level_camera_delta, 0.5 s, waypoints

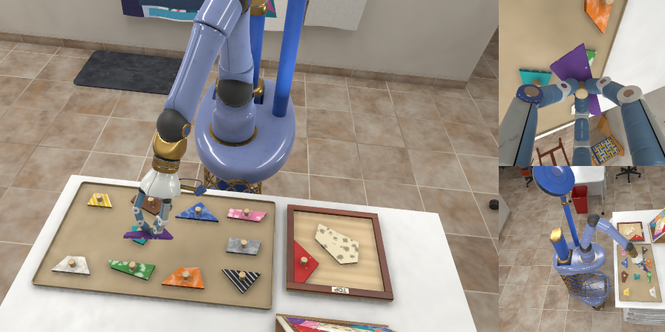R -172 774 535, -19 86 -47, -42 -51 -75, 8, tips 0 -13 145, 10 6 146, -10 6 146. Base. Camera 1788, 5 72 70, 100 -7 0

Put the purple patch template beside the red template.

R683501511503454501492t500510495i486491491m514492491 B500500500
